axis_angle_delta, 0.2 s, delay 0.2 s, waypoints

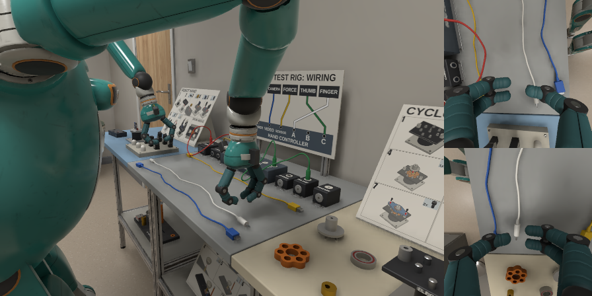R 386 -271 850, -1 0 -100, 100 8 -1, 20, tips 0 -19 129, 12 18 131, -12 18 131. L 402 232 887, 18 -26 -95, -96 16 -23, 21, tips 0 20 129, 12 -18 131, -12 -18 130. Base. Camera 26 -729 1126, 54 80 -25, 83 -56 1

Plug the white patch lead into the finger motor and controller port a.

right position: 0.1 0.0 0.1; rotation: 0.08 -0.91 0.41 0.8; gripper: 2.0; thumb: 0.0 0.0 0.1; index: 0.0 0.0 0.0; middle: 0.0 0.0 0.0
left position: -2.5 4.7 -3.1; rotation: 0.73 0.59 0.35 18.1; gripper: 2.1; thumb: 0.0 -0.1 0.0; index: 0.0 0.0 0.0; middle: 0.0 0.0 0.0
base: 0.0 0.0 0.0
